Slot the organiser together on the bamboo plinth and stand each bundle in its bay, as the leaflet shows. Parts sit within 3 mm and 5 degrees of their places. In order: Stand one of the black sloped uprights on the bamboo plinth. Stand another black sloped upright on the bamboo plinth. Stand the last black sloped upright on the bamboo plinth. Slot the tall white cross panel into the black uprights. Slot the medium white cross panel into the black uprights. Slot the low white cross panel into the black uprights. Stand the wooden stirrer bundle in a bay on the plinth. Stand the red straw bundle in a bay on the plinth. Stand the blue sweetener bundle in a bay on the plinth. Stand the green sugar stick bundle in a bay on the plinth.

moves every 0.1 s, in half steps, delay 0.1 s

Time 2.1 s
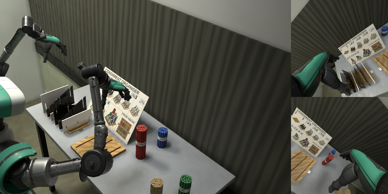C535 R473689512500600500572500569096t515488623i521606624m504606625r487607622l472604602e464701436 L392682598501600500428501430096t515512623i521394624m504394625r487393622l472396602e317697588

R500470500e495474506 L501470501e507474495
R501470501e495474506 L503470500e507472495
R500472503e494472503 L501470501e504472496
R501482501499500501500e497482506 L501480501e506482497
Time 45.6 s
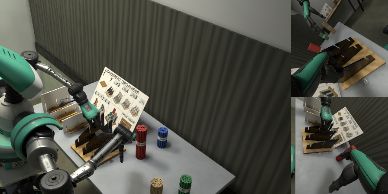C535 R484748497500600500507500600096t515488623i521606624m504606625r487607622l472604602e437700404 L439771567517598511436503576000t514463624i523448626m505448625r490458557l479462554e346706624

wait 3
Lt498508500i499495501m500495500
Lt499507499
hold
Lt500507499i499495501m499495500
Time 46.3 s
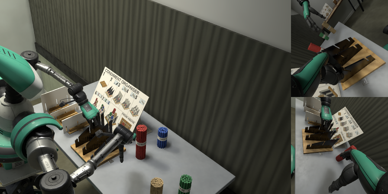C535 R484748497500600500507500600096t515488623i521606624m504606625r487607622l472604602e437700404 L439771567517598511436503576008t513469624i522448626m505444625r490458557l479462554e346706624

Lt500501500m499495500l500500501
Lt500498500
Lt500496501m500498501
hold
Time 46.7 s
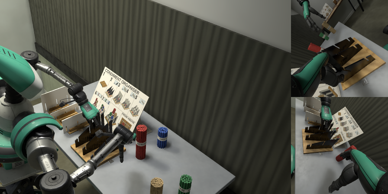C535 R484748497500600500507500600096t515488623i521606624m504606625r487607622l472604602e437700404 L439771567517598511436503576011t513469624i521447626m504439625r490458557l479462554e346706624

hold
Lt500499500
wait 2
L500484500t502502500i503490499m502498500r500501509l500499503
L499462502t502506500m502493500
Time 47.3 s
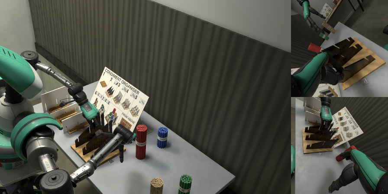C535 R484748497500600500507500600096t515488623i521606624m504606625r487607622l472604602e437700404 L439771567517598511436503576010t513467624i521447626m504439626r490458557l479462554e345705624

L493436508i502489499e480470502
L484418519i501492499l501500502e466466503
L467424541498500503500t500502500r500500501e444476505
L450444559497500505500l500500502
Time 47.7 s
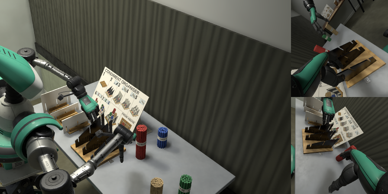C535 R484748497500600500507500600096t515488623i521606624m504606625r487607622l472604602e437700404 L436757570517598511436503577025t515473624i523434625m506432626r490459565l479461558e338700625

L438470575496500507500
L431490583496500507500
L429502586496500507500
L431506587496500507500
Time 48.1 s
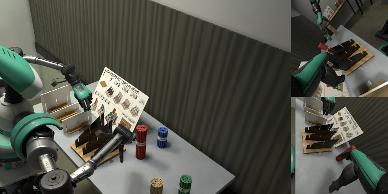C535 R484748497500600500507500600096t515488623i521606624m504606625r487607622l472604602e437700404 L423751586513599508435502576026t515473624i524433625m506432626r490460566l478461559e319703624

L431506587496500507500
L431506587496500507500
L431506587496500507500
L430508589496498507500
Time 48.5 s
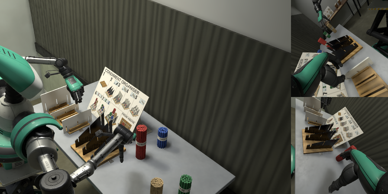C535 R484748497500600500507500600096t515488623i521606624m504606625r487607622l472604602e437700404 L408752605510599505435502576026t515473624i524433625m506432626r490460566l478461560e305707621

L430508589496498507500
L428506588496500507500
L430506589496500507500
L430508589498500508500
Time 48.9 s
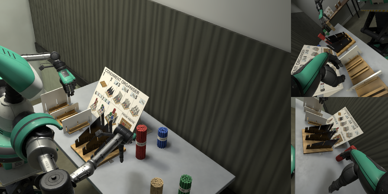C535 R484748497500600500507500600096t515488623i521606624m504606625r487607622l472604602e437700404 L392753624506600502435502576026t515473624i524433625m506432626r490460566l478461560e297708617

L431508587498500508500
L435506580
L450504561499498506500
L470504540
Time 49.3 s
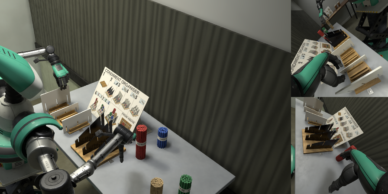C535 R484748497500600500507500600096t515488623i521606624m504606625r487607622l472604602e437700404 L378754642502600500434501575026t515474624i524433625m506432626r490460566l478461560e295709616

L485504521
L492502509
hold
hold
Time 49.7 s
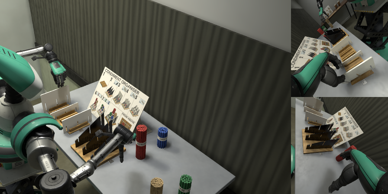C535 R484748497500600500507500600096t515488623i521606624m504606625r487607622l472604602e437700404 L375755646500600500434500575026t515473624i524433625m506432626r490460566l478461560e295709616

hold
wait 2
L497510501t500495500i500504500m500506500
L497522501
L496538500i500504500m500506500
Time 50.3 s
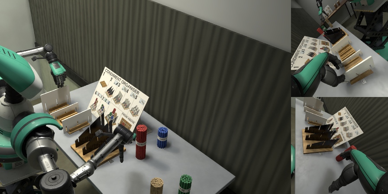C535 R484748497500600500507500600096t515488623i521606624m504606625r487607622l472604602e437700404 L375757646500600500434500575019t515470624i524436625m506436626r490460566l478461560e295709616

L497546501t500496500i500504500m500506499
L497540501t500496500i500504500m500506499
L500528500i500504500m500505500
L500514500t500496500i500504500m500504500
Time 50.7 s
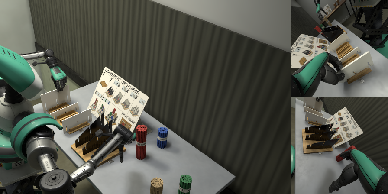C535 R484748497500600500507500600096t515488623i521606624m504606625r487607622l472604602e437700404 L374766646500600500434500575009t515466624i524440625m506443625r490460566l478461560e295710616

L500504500t500496500i500504500m500504500
Lt500496500i500504500m500505500
Lt499495500i500505500m500505500
Lt499500500i500505500m500499500
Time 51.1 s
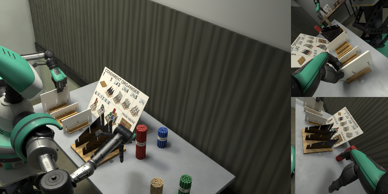C535 R484748497500600500507500600096t515488623i521606624m504606625r487607622l472604602e437700404 L374766646500600500434500575003t515463625i524445625m506446626r490460566l478461560e295710616

Li500505500m500499499
Lt501490496i499503498m500506497r500500499l501500499
Lt502480493i498506497m499510496r500500497l501500497
Lt503474489i497508495m499512494
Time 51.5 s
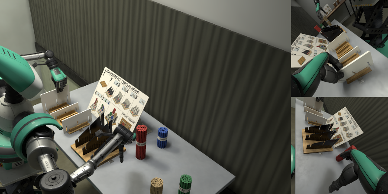C535 R484748497500600500507500600096t515488623i521606624m504606625r487607622l472604602e437700404 L374766646500600500434500575001t515463624i524447625m507447625r490460565l479461558e295710616

Lt503476490i498509496r500500497
Lm499512494r500500497l501500497
hold
Lr499500498l501501498
Lm499510495
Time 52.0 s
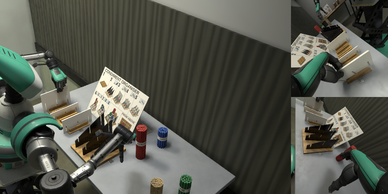C535 R484748497500600500507500600096t515488623i521606624m504606625r487607622l472604602e437700404 L374766646500600500434500575000t515461624i524447625m507447625r490460560l480462554e295710616

hold
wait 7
L500482500
L500462500
L500434500
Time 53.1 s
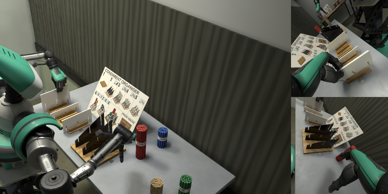C535 R484748497500600500507500600096t515488623i521606624m504606625r487607622l472604602e437700404 L374765646500600500434500575000t516461624i524447625m507447625r490460560l480462554e295710616

L505416496500498500500
L527420474497486501500
L551438451497472501500
L568456435499464502500
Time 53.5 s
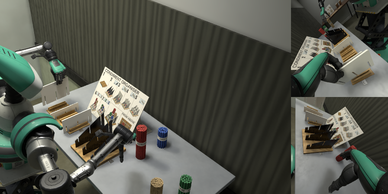C535 R484748497500600500507500600096t515488623i521606624m504606625r487607622l472604602e437700404 L378748642500600499429501570000t516461624i524446625m507447625r490460560l480462554e295708616

L574466428499460502500
L578470425498458499500
L577472427498456499500
L577472427498456499500e524488514
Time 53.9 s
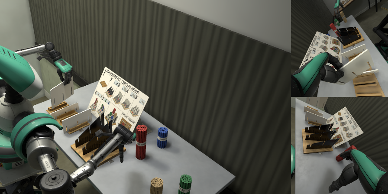C535 R484748497500600500507500600096t515488623i521606624m504606625r487607622l472604602e437700404 L394741627500600499411500546000t516461624i524446625m507447625r490460560l480462554e296707617

L579470428498458499500e534484517
L577470427498458499500e544482521
L577472427498458499500e556480523
L579472428499456497500
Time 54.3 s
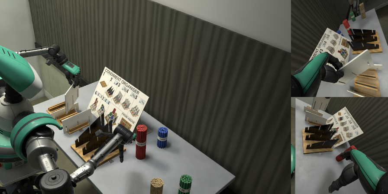C535 R484748497500600500507500600096t515488623i521606624m504606625r487607622l472604602e437700404 L411735611500600497401501516000t516461624i524446625m507447625r490460560l480462554e306703621

L579472428499456497500
L577470427499458497500
L576470429501458498500
L578470430501456498500e619450495
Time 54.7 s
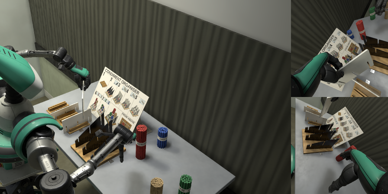C535 R484748497500600500507500600096t515488623i521606624m504606625r487607622l472604602e437700404 L428728595502600497401502484000t516461624i524446625m507447625r490460560l480462554e327696624

L578470430499456497500e619444481
L578468430499456497500e622440465
L576470429501456498500
L574474432501458498500
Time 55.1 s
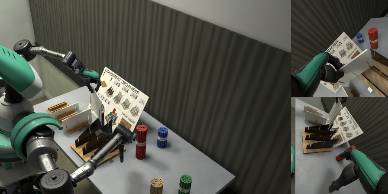C535 R484748497500600500507500600096t515488623i521606624m504606625r487607622l472604602e437700404 L445722579504600497412502453000t516461624i524446625m507447625r490460560l480462554e354684617

L568482438499464497500
L544500461499476497500
L517516482
L502518497501496498500
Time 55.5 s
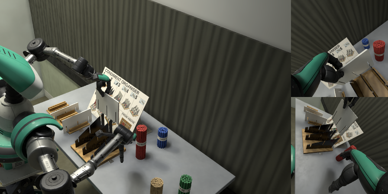C535 R484748497500600500507500600096t515488623i521606624m504606625r487607622l472604602e437700404 L457721568505600498424502435000t516461624i524446625m507447625r490460560l480462554e369680608

L500510500
hold
hold
hold
